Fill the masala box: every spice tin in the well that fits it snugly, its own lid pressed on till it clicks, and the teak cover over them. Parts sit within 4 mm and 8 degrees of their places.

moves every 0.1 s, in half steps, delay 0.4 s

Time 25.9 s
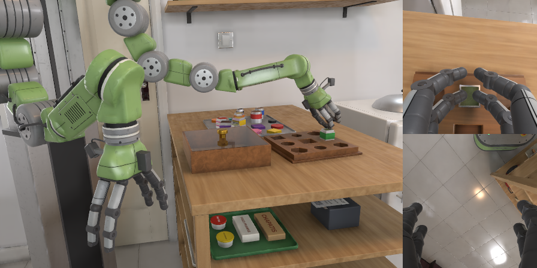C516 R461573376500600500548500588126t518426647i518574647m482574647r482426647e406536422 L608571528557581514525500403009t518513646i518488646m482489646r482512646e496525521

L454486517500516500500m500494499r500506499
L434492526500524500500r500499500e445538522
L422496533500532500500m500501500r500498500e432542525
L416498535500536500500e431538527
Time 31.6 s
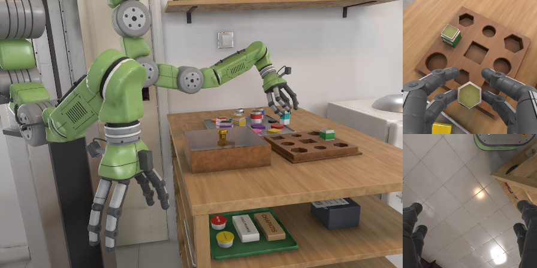C516 R461573376500600500548500588126t518426647i518574647m482574647r482426647e406537422 L575561543538582458426499432029t518523647i518478647m482476647r482524647e480528541

Lm500506499
hold
Lr500494498
L497506496
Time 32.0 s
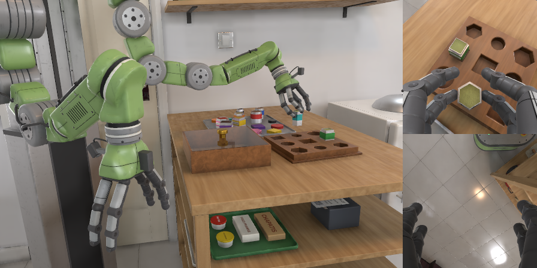C516 R461573376500600500548500588126t518426647i518574647m482574647r482426647e406537422 L583562540539582458427499432029t518523647i518478647m482476646r482524647e488525541

L495522496m500507498
L495536496r500494498
L497542496
L496538498r500493498
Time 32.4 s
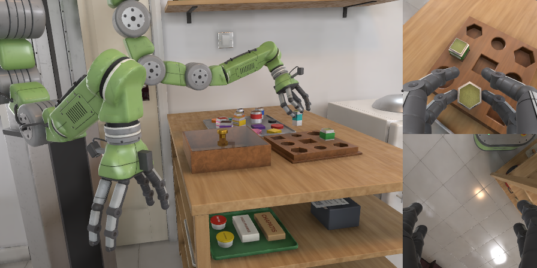C516 R461573376500600500548500588126t518426647i518574647m482574647r482426647e406537422 L583562540539582458427500432029t518523647i518478647m482476647r482524647e487525541

L496526498m500507498
L497516501
L497514501500498500500m500508498
L496510500t500505500i500494500m500501499r500499499
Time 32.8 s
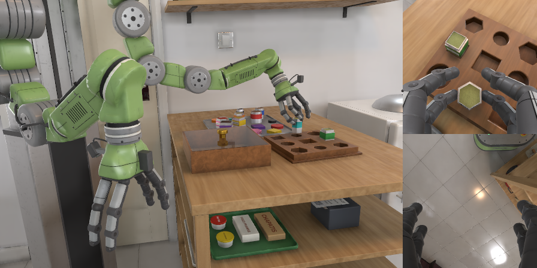C516 R461573376500600500548500588126t518426647i518574647m482574647r482426647e406537422 L583568539539582458427500432029t518523647i518478647m482476647r482524647e486528540

Lt500510500i500490500m500496499r500504499
Lm500494499r500506499
Lm500494499r500507500
Lm500494501r500506501
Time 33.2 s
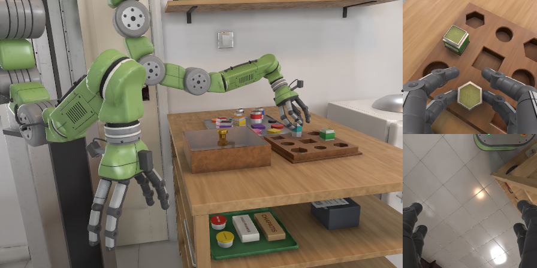C516 R461573376500600500548500588126t518426647i518574647m482574647r482426647e406537422 L583573539540582458428500431030t518523647i518477647m482477646r482524646e486530540

L498496499
L498486499
L498470499
L498458499t500494500i500506500m500506500r500494500
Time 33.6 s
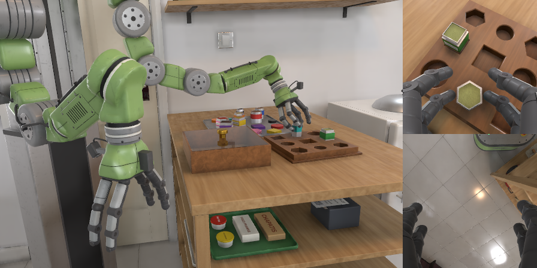C516 R461573376500600500548500588126t518426647i518574647m482574647r482426647e406537422 L583574539539582458428500431049t518533647i518468647m482471645r482530646e486530540

L496458498t500488500i500511500m500511500r500489500
L496468498t500487500i500512500m500512500r500488500
Lt500487500i500512500m500512500r500488500
Lt500494500i500509500m500509500r500491500
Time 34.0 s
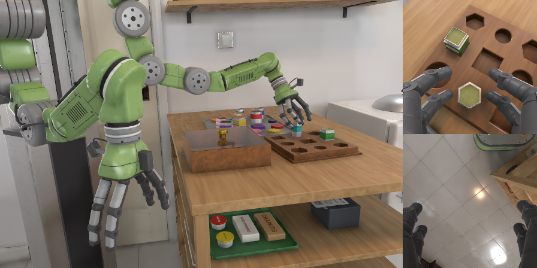C516 R461573376500600500548500588126t518426647i518574647m482574647r482426647e406537422 L583570539540582458428500431049t518533647i518468647m482468647r482532647e486529540

Lt500489496i500515495m500514495r500486495
Lt500497500i500502500m500502500r500498500
L497496501t500498499i500503499m500502499r500498499
Lt500488495i500518492m500518492r500482492
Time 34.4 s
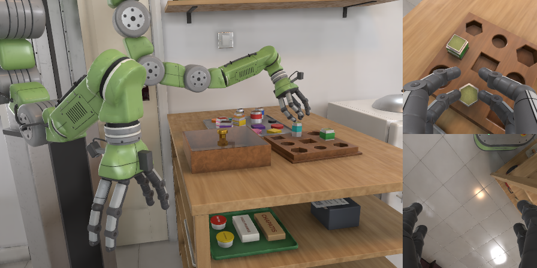C516 R461573376500600500548500588126t518426647i518574647m482574647r482426647e406537422 L583565539540582458428500431023t518519647i518480647m482480647r482520647e486527540

Lt500500501i500500501m500501501r500500501
Lt500492497i500511495m500511496r500489496
L498500499t500504502i500493503m500494503r500506503
hold
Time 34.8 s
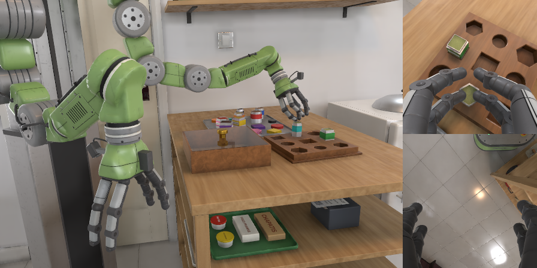C516 R461573376500600500548500588126t518426647i518574647m482574647r482426647e406537422 L583565539540582458428500431008t518512646i518488645m482488645r482512645e486527540

Li500494503
L496504498t500502501
L496514498r500501501
L496524500
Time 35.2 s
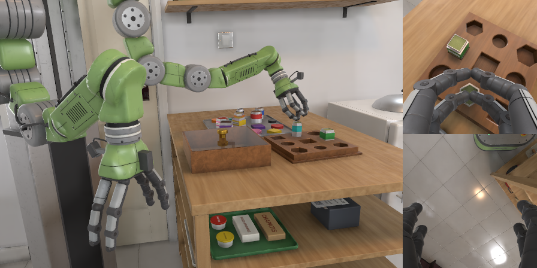C516 R461573376500600500548500588126t518426647i518574647m482574647r482426647e406537422 L583566539539582458428500431000t518509645i518493644m482492645r482508645e486527540

L496530500
L497538501
L497544501m500500501
L496544503
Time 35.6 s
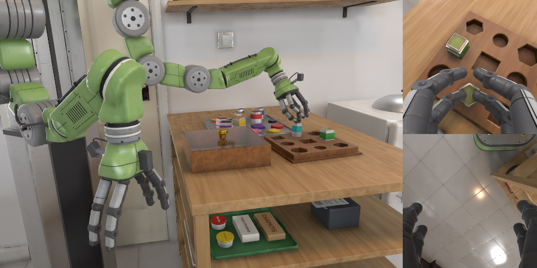C516 R461573376500600500548500588126t518426647i518574647m482574647r482426647e406537422 L583567539540582458428500431008t518512646i518488646m482488646r482512646e486527540

L496534503
Lm500499502
Lm500498502r500499502
hold
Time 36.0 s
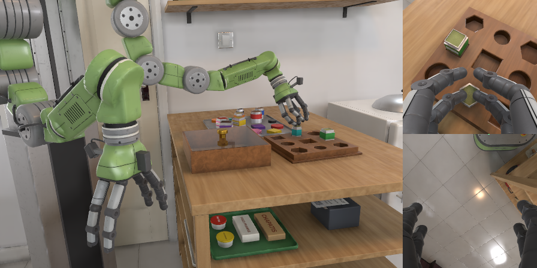C516 R461573375500600500548500588126t518426647i518574647m482574647r482426647e406537422 L583571539540581458428501431008t518512646i518488646m482489646r482512646e486529540

L498524499
L498508499
L500494500t500505500i500495500m500492502r500506502
L500482500t500511500i500489500m500485501r500514501
L496476509t500516500i500484500m500477500r500521500
L487478527499496497500t500517500i500482500m500482499r500519499
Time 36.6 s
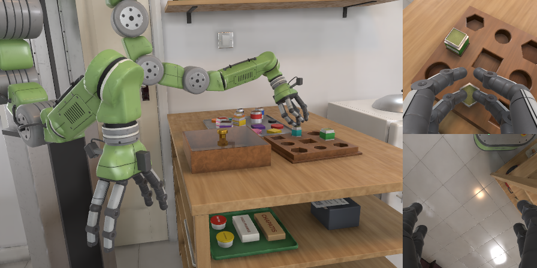C516 R461573376500600500548500588126t518426647i518574647m482574647r482426647e406537422 L583571539540582459428501431008t518512647i518488646m482489646r482512646e486529540

L478486549501492498500t500517500i500481500m500485499r500517499
L472492575500488500500i500487500
L471496592500486500500
L468498598500484500500
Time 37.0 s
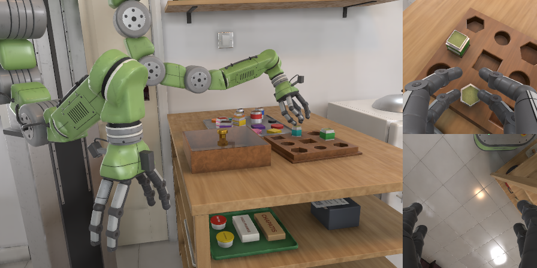C516 R462573376499600500548501588126t518426647i518574647m482574647r482426647e406537422 L583568540539582458428500431027t518522647i518479647m482475648r482523648e486528540

L468498598500484500500
L468498598500484500500
L465498599500484500500
L465498599502484501500
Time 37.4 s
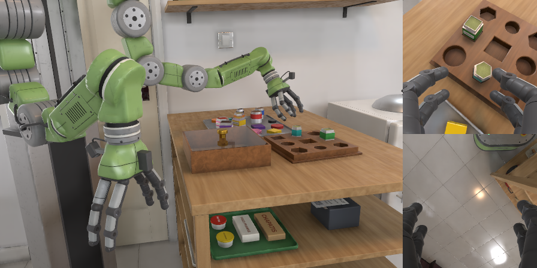C516 R461573376500600500548500588126t518426647i518574647m482574647r482426647e406537422 L578566555543582462433500425061t518539647i518462647m482461647r482539647e483527545

L467498600502484501500
L467498600502484501500
L468500598500484500500
L468502598501484498500
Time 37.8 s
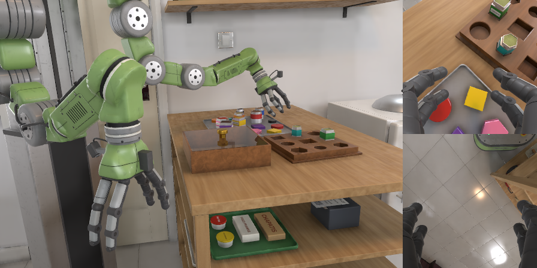C516 R461573376500600500548500588126t518426647i518574647m482574647r482426647e406537422 L572567576547581466443499418062t518539647i518461647m482461647r482540647e480526553

L466504597503484499500
L467504591502486501500
L473504578500488500500
L481506557501490498500
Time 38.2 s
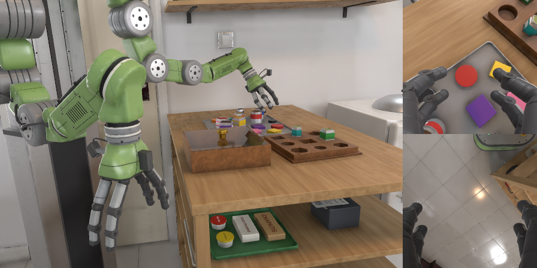C516 R461573376500600500548500588126t518426647i518574647m482574647r482426647e406537422 L566567598550582472452499412062t518539647i518461647m482461647r482540647e478523562

L486506533503492499500
L491500514502496501500
hold
hold
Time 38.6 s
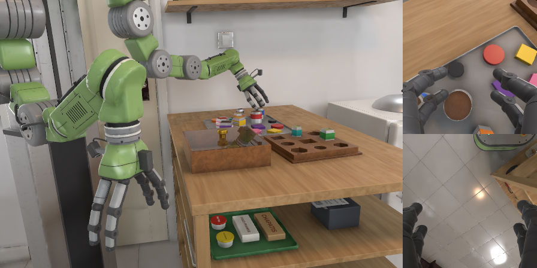C516 R461573376500600500548500588126t518426647i518574647m482574647r482426647e406537422 L560568618553582477462499408062t518539647i518461647m482461647r482540647e477519572

hold
L498498499
L498502499
L499516497
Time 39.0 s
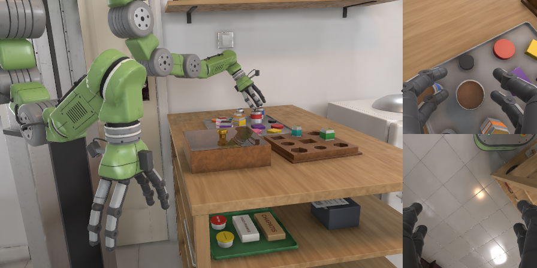C516 R461573376500600500548500588126t518426647i518574647m482574647r482426647e406537422 L558569622554582479465500406062t518539647i518461647m482461647r482540647e477518574

L497532496
L497538496
L498532499
L498518499
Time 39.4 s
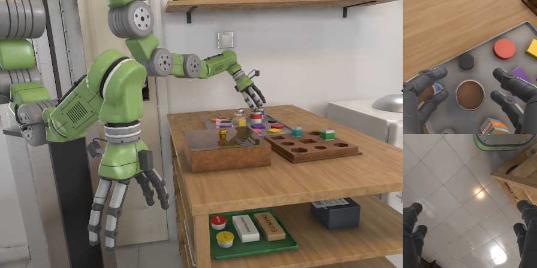C516 R461573376500600500548500588126t518426647i518574647m482574647r482426647e406537422 L558570622554582479465500406062t518539647i518461647m482461647r482540647e477518574

hold
hold
Lt500498500i500502500m500502500r500498500
Lt500495500i500505500m500505500r500495500
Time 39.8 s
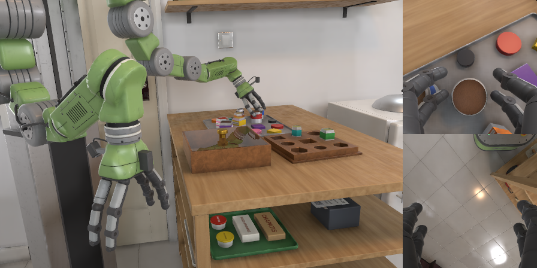C516 R461573376500600500548500588126t518426647i518574647m482574647r482426647e406537422 L558577622554582479464500407062t518539647i518461647m482461647r482540647e477520574

Lt500495500
Lt500495500i500505500m500505500r500495500
Lt500495500i500505500m500505500r500495500
Lt500496499i500505499m500506499r500494499
Lt500487497i500519495m500520495r500480495
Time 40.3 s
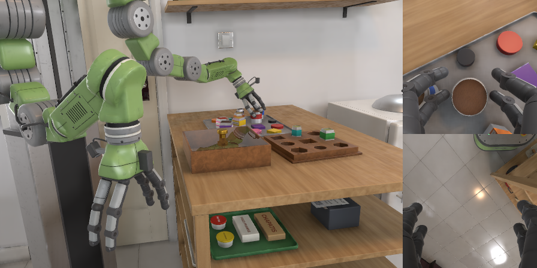C516 R461573376500600500548500588126t518426647i518574647m482574647r482426647e406537422 L558577622554582479465500406057t518536647i518464647m482463647r482537647e477521574

Lt500479493i500531489m500534488r500466488
L496494498t500483494i500525491m500532489r500468489
L503480490t500510503i500486504m500502500r500497500
L510462476m500502501r500497501
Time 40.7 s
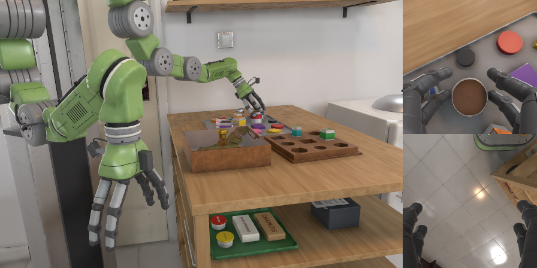C516 R461573376500600500548500588126t518426647i518574647m482574647r482426647e406537422 L558577622554582479465500406045t518530646i518470646m482466647r482534647e477521574

L525456450500498500500t500515505i500478507m500503501r500496501
L539458425500496500500m500505500
L550466411500496500500m500506499r500494499
L553472406500496500500m500507499r500493499
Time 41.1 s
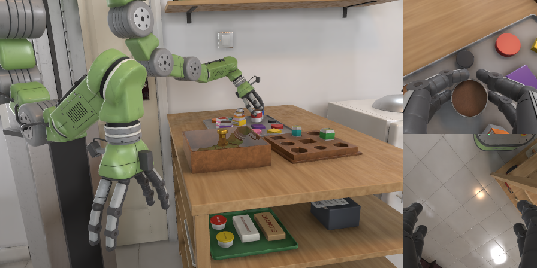C516 R461573376500600500548501588126t518426647i518574647m482574647r482426647e406537422 L559576621554582480465500406008t518515642i518491640m482467646r482533646e477521573

L553478406498496499500m500508499
L553480406498496499500r500492499
L552482403500496500500m500509498
L552480403501496498500m500509498r500491498
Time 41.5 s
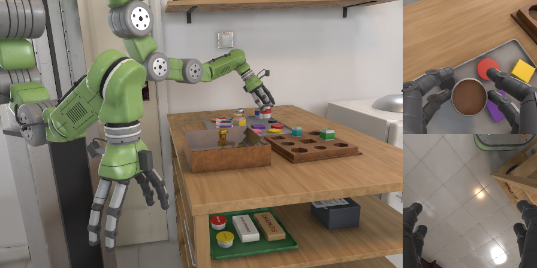C516 R461573376500600500548501588126t518426647i518574647m482574647r482426647e406537422 L568567605554582482467500405044t518530647i518470646m482466647r482534647e479522564

L551480405499496497500m500510498
L553482406498496499500m500510498r500490498
L554484404500494500500r500489498
L554488404m500511498
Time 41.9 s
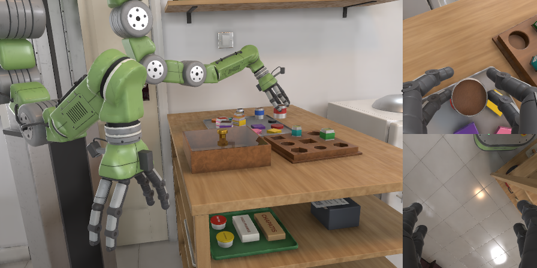C516 R461573376500600500548501588126t518426647i518574647m482574647r482426647e406537422 L579564587554582483470500405044t518530647i518470647m482466647r482534647e482524554

L550494406500496500500r500488497
L547496414500496500500m500512497
L536500431r500487497
L524504451499498497500m500513497r500487497
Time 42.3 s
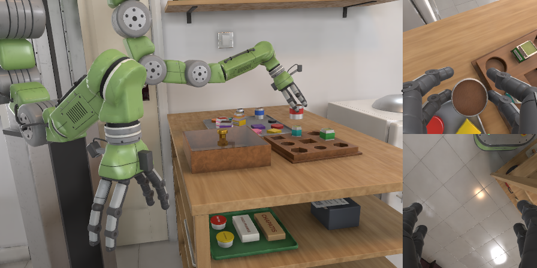C516 R461573376500600500548501588126t518426647i518574647m482574647r482426647e406537422 L592561564555582485474500403044t518530647i518470647m482467647r482534647e486523545

L510500474499498497500m500513497r500486497
Lm500514497
Lr500485497
Lm500515497
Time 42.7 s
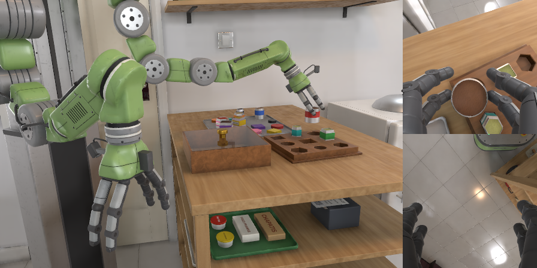C516 R461573376500600500548500588126t518426647i518574647m482574647r482426647e406537422 L602561547555582487476500403044t518530647i518470647m482467647r482533647e492521537

Lr500484497
Lm500516497
L498514499
L501536498m500517496r500483496
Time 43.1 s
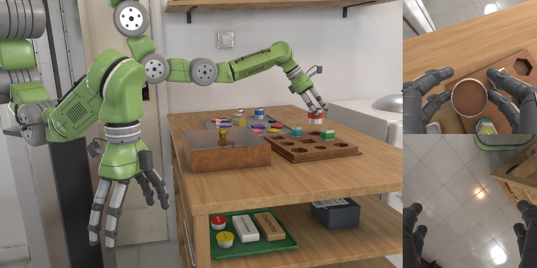C516 R461573376500600500548500588126t518426647i518574647m482574647r482426647e406537422 L603561545556582487477500403044t518530647i518470647m482467647r482533647e493521536

L501546498
L500542500m500518496r500482496
L497532501
L496522500r500481496
L496512498500510500500m500519496
